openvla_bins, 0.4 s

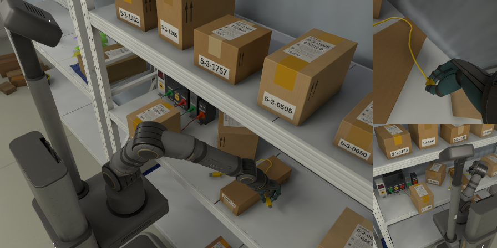R 285 261 1130, 4 80 60, 95 -23 23, 12, tips 13 25 105, 20 50 106, 6 50 106. Base. Camera 1029, 0 -75 -66

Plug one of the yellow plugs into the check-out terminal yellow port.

80 91 159 123 93 83 0 128 128 128 128 128 128 128 128 128 128 128 128
